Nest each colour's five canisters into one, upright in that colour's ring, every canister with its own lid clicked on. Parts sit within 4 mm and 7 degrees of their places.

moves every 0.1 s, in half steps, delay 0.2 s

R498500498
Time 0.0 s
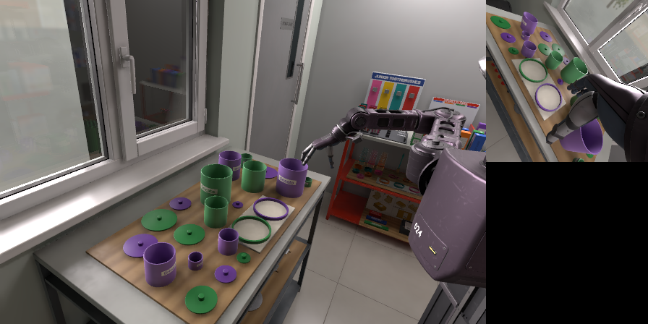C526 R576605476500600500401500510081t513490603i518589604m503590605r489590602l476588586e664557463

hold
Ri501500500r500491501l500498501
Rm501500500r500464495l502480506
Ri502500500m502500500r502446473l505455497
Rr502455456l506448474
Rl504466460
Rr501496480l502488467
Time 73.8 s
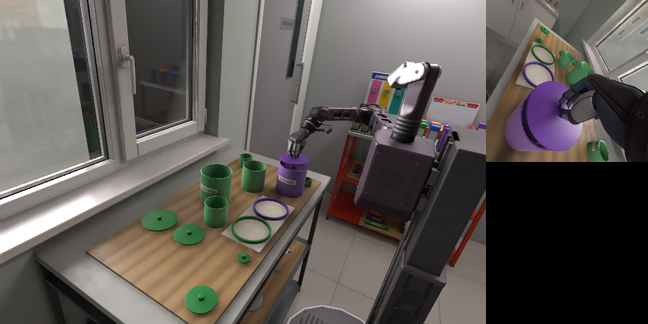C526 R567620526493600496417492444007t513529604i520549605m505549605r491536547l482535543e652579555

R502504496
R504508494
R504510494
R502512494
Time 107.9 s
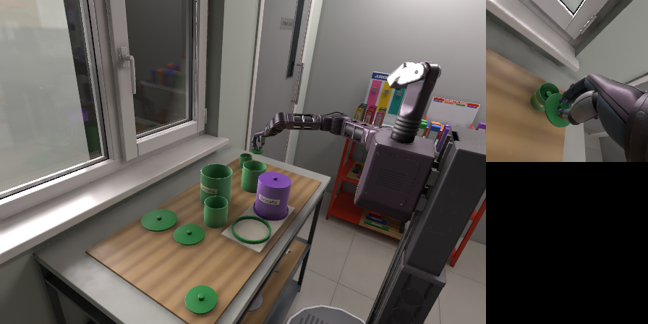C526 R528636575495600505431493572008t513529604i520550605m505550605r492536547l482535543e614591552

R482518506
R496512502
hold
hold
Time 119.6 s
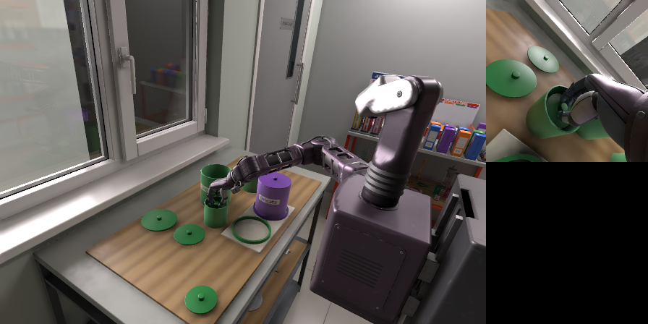C526 R489645461493600503411492544017t511525604i520554605m505555606r492536547l482535543e577591471

R500452492502498500500t501497500r500498503
R498444478502496500500t501499500r500498505l500498504
R497454446500490500500r500499503l500499503
R496474414500484500500r500500502l501498503e478488498
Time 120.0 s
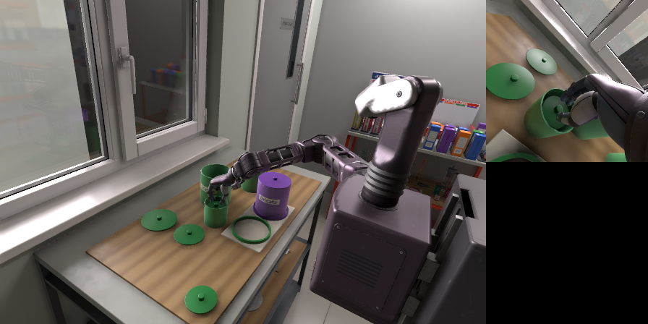C526 R489640461493600503410492544022t511522604i520556605m505556606r492536548l482535544e577589471

R496492390500478500500m501500499r500500502l501499503e466494497
R496502382500474500500e458500495
R496512378500470498500e448506491
R496514378500468498500r500500502l500500501
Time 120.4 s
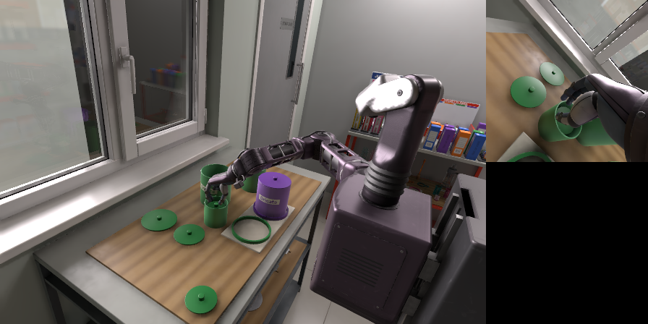C526 R489633447492600503407492535022t512522605i520557605m505557606r492534552l482533548e573586471

R496516380500466500500l500500501
R498518380498466500500
R496520380498466500500r500500501
R496522380500468500500e423520466
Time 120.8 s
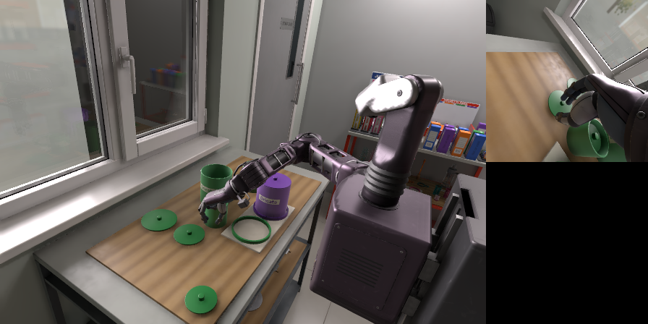C526 R488636423492600502401492514022t512522605i520557605m506557605r492534554l482532549e561588468

R496524382500468500500e421518458
R496524384500470500500
R498528390500476500500
R498532400500480500500
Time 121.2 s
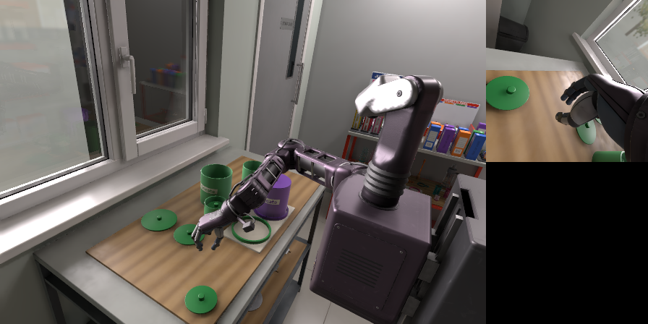C526 R487641399492600500401492491022t512522605i520557605m506557605r492534555l482532550e546592461

R499530428498486500500
R499526456
R500516482
hold
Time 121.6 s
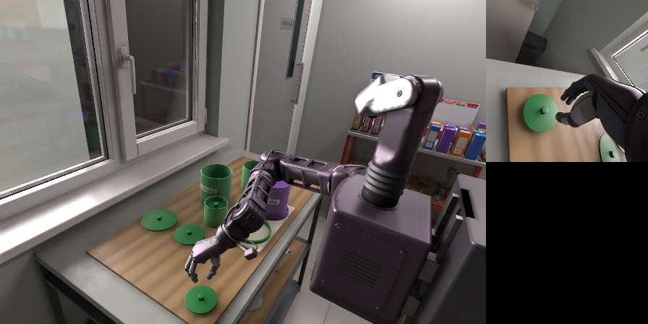C526 R487647380493600498403493477022t512522605i520557605m506557605r492534555l482532550e534599451

R500500498
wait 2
R500514498
R500528498
R502538498e504520496
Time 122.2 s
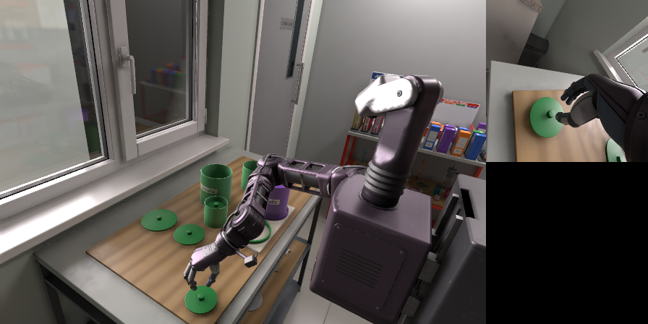C526 R487649378493600498403492476022t512522605i520557605m506557605r492534555l482532550e533601450

R502538496
R500534496
R500526496t500505500i500495500m500496500
R500514498
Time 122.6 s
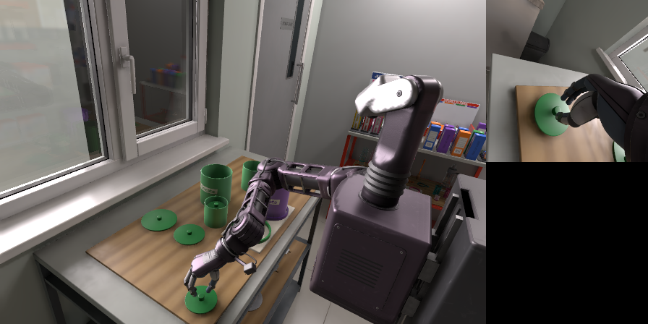C526 R487655378493600498403492476022t512522605i520557605m506557605r492534555l482532550e533605449

R500508498t500505500i500494500m500496500
Rt500505500i500494500m500496500
Rt500505500i500494500m500496500
Rt500505500m500495500
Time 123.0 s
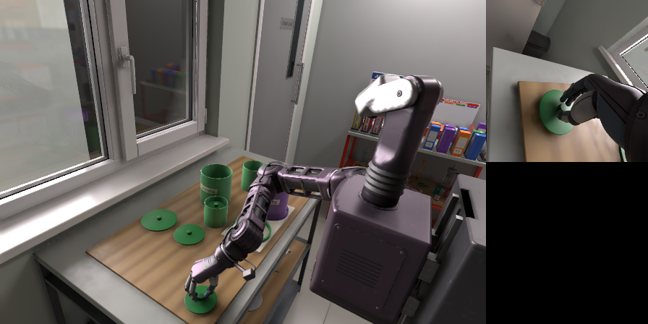C526 R487659378493600498403492476014t512526605i520552606m506553605r492534555l482532550e534608449

Rt501504499i499497499m499499500
Rt501508497i499496498m499497498r500500499l500501499
R502494498t501513495i499494497m499496497r500500497l501500498
R500480498
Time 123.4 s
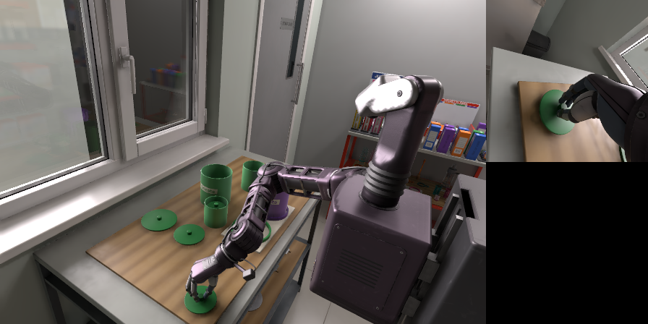C526 R487659378493600498403492476010t512528605i520549606m505551606r492534555l482532550e534608448

R500458510t501513496i499493498m500494498l501500498
R501438528502502500500t501512496i498493498r500500498l501500498
R501430554502504500500r500500498e527438541
R504434578500508500500r500500498l500500498e551434557
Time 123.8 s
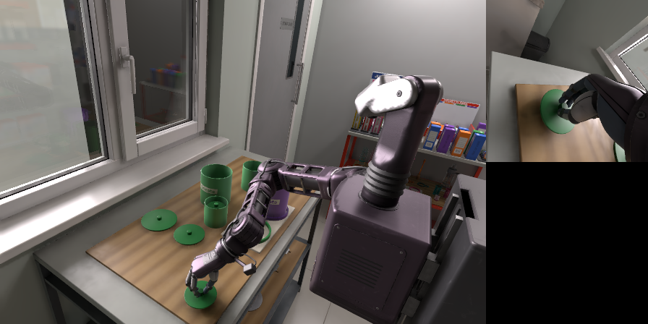C526 R487653379493600498403492476008t512530604i521549606m505551605r492534552l483533548e534605449

R504444598500510500500
R504454606500512500500r500500498l500500498
R502462606500514500500
R502466608500516500500
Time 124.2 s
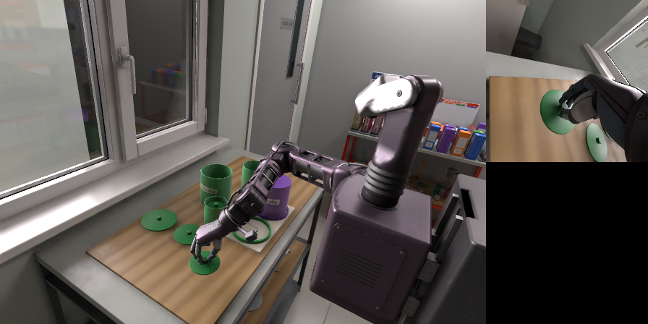C526 R487641396492600499402492482008t512529604i520549606m505551605r492534550l482533545e543593459

R502470610500516500500r500501498l500501499e585466534
R502472612502516500500e579468526
R504476614502516500500e574474521
R504478612502516500500
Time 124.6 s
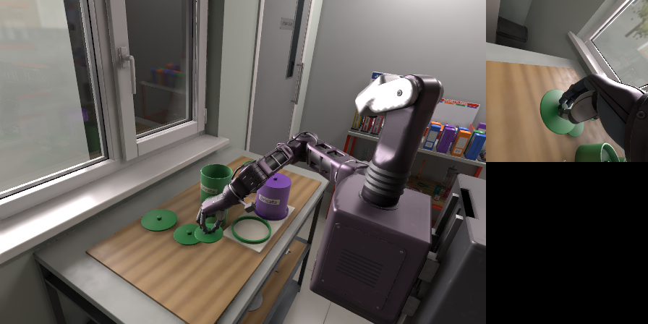C526 R488635418492600499401492492008t512529604i520549606m505551605r492534548l482533544e559587468

R502478614500516500500
R502482614500516500500r499501499l500501499
R502490610502514500500
R504498604502512500500
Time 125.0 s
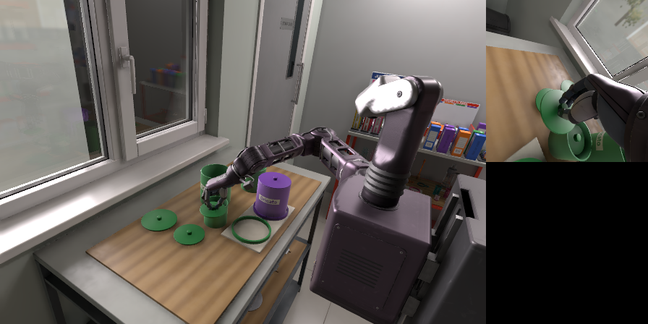C526 R488630441492600500400492503008t512529604i520549606m505551605r492535548l482534544e573583471

R502508584502508500500
R501518550
R500518522
hold
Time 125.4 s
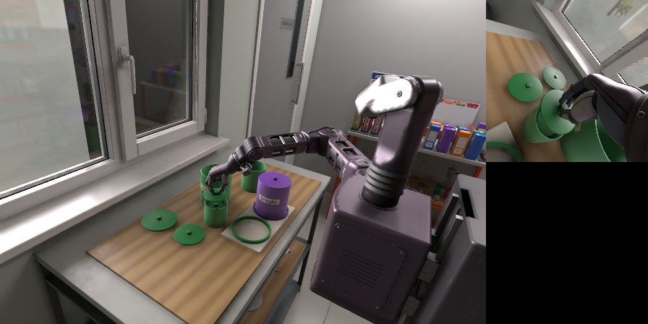C526 R489631460492600501401492510008t512529604i520549606m505551605r491535547l482535543e580583472

R500502498500502500500
hold
hold
R502504494
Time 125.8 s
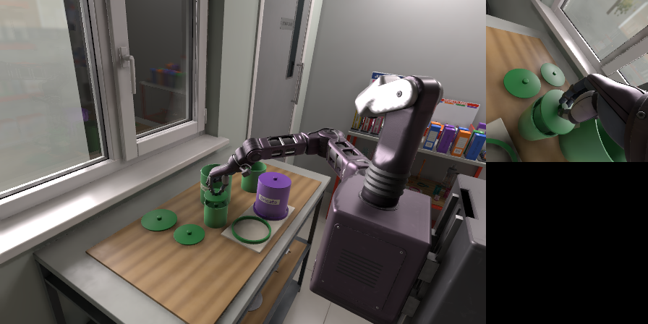C526 R489633462492600501401492511008t512529604i520549606m505551605r491535547l482535543e581584472

R504508492
R504510492e502496502
R502512494
R500514496
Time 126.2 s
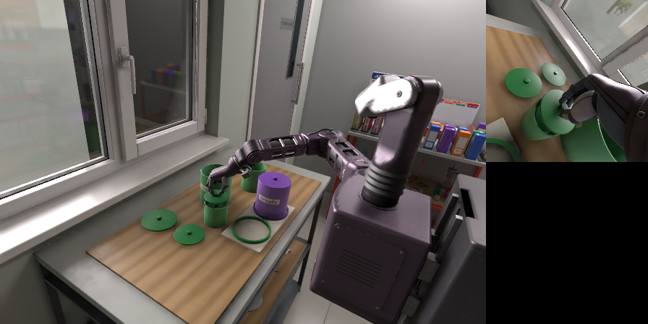C526 R489634461492600501401492511008t512529604i520549606m505551605r491535547l482535543e581584472

R500516498
R500516498
R500516498
R500522498
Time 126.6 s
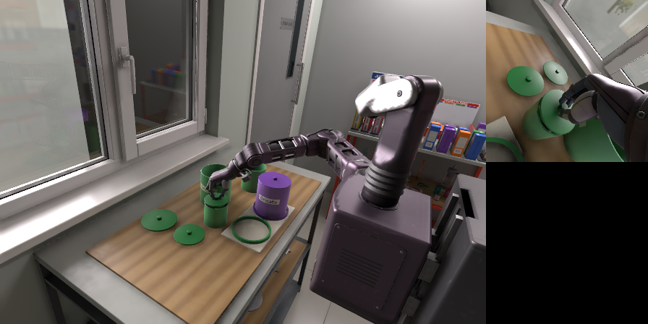C526 R489637461492600501401492511008t512529604i520549606m505551605r491535547l482535543e581584472

R500526500
R500532500
R498542500
hold
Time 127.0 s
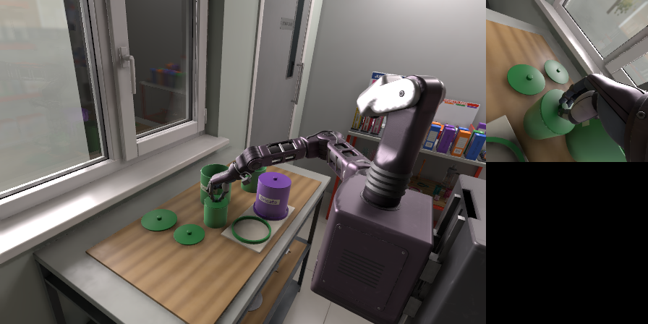C526 R489639461491600501401491511007t512530604i520549606m505551605r491535547l482535543e580585472

R498540502
R496540502
hold
hold
R498526502
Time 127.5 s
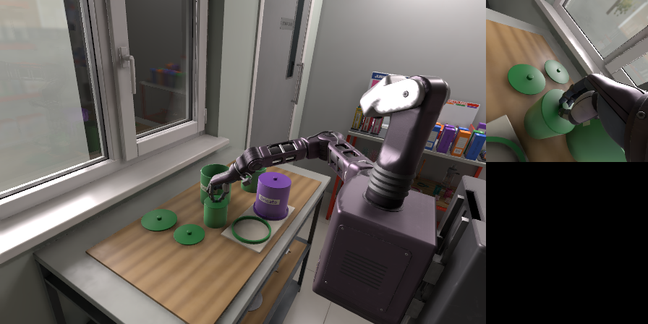C526 R489640461491600502401491511008t512530603i520549606m505552605r491535547l482535543e580586472

R498508502
R496474502
R498434502
R502396500
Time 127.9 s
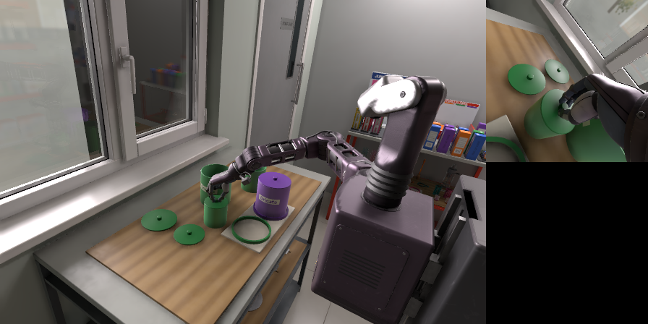C526 R489639461493600501401493511008t512529604i520548606m505551605r491535547l482535543e580586472

R506380502e514454500
R510380508e512454498
R510382520500502500500e510452496
R519390532500504500500
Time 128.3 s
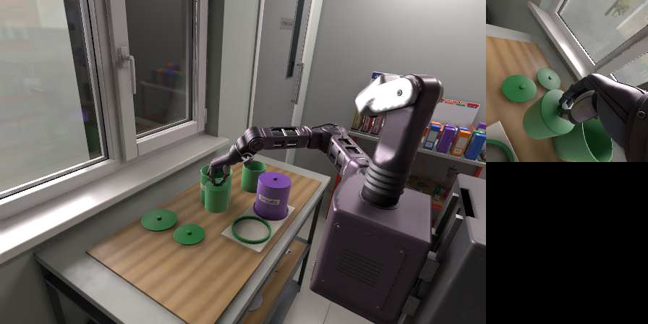C526 R489620462492600501401492511008t512529604i520548606m505551605r491535547l482535543e582580472

R525398546500506500500
R537424561500508500500
R544450577500512500500
R552478591500514500500
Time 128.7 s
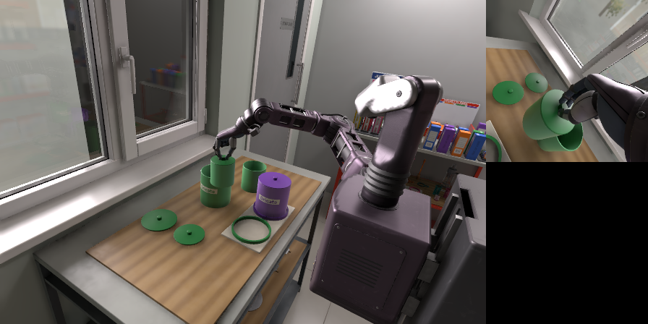C526 R493599470492600501401492514008t512529604i520548606m505551605r491535547l482535543e585572471

R554494597502516500500
R556504599502518500500
R556504599502520500500
R556508599500518500500e522502498
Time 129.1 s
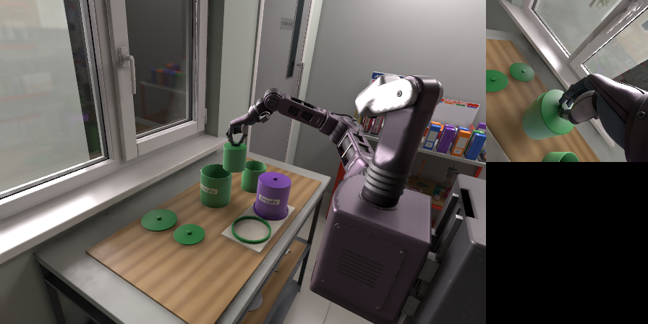C526 R504595489492600502403492523008t512529604i520548606m505551605r491535547l482535543e591573471

R556510599500518500500
R556514599502518500500
R554522595502516498500
R548532587502512498500
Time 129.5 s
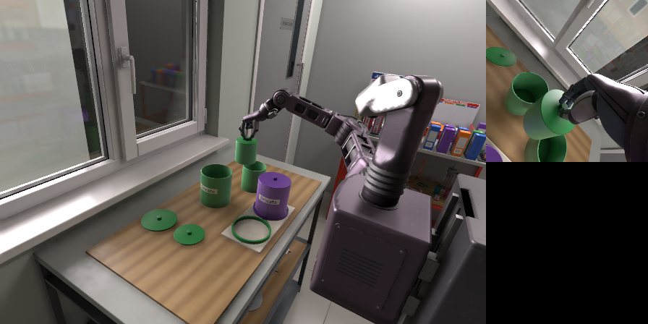C526 R515597509492600502407492535008t512529604i520548606m505551605r491535547l482535543e596574470

R541540573502510500500
R527538547
R514530522
R504516504
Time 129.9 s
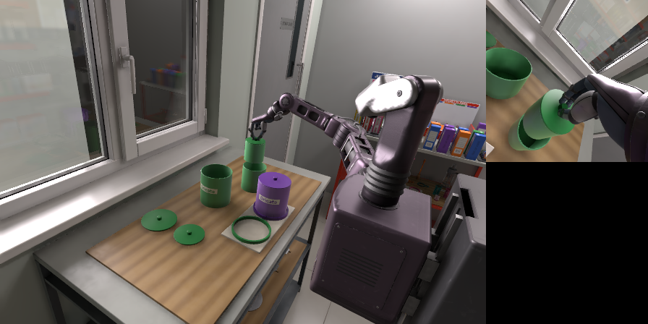C526 R524604526493600503410492543008t512529604i520548606m505551605r491535547l482535543e595576471

R500506496500502500500
hold
hold
hold
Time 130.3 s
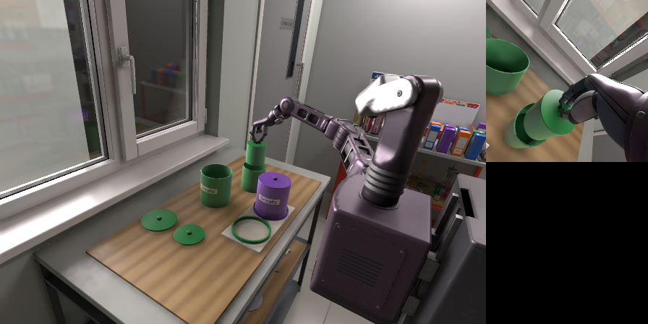C526 R525608528493600503410492544008t512529604i520548606m505551605r491535547l482535543e595578471

hold
hold
R500496496
hold
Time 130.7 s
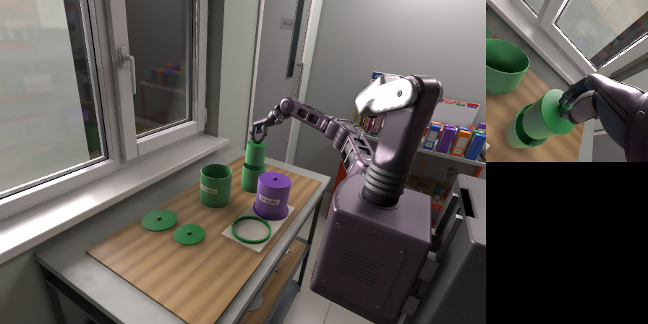C526 R525608528493600503411492544008t512529604i520548606m505551605r491535547l482535543e595578471

hold
R500496496
hold
hold
